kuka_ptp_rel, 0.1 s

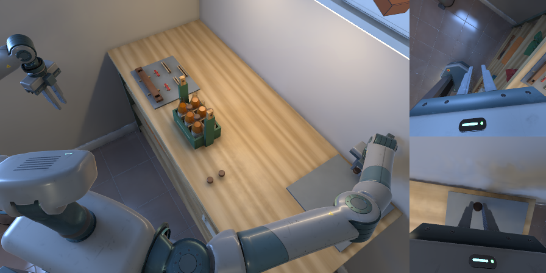R joints 93 58 -112 46 -82 63 -154, 693 -737 62, 20 -16 -97, -61 -79 0, 26. L joints 100 80 -79 117 -78 108 -51, 444 480 258, 0 0 -100, 100 0 0, 24. Torso joints 729. Base. Camera 12 -298 1034, 52 19 -83, 35 -94 0

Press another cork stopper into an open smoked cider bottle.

R: PTP_REL {A1 1.86, A2 0.48, A3 -0.37, A4 4.45, A5 -1.83, A6 1.11, A7 4.09}
R: GRIP(0.0)
